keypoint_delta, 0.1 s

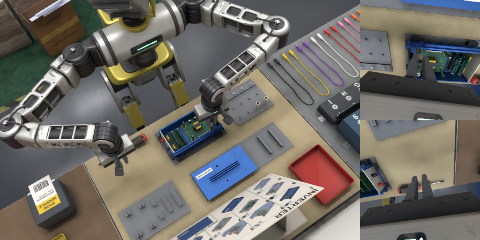R -263 1035 388, 0 100 0, -85 0 -53, 11. L 39 1070 547, 0 100 -1, -92 0 -40, 13. Base. Camera 1155, -6 89 46, 100 7 0

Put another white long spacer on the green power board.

R500500500 L500516500512501506488501495 B500500500
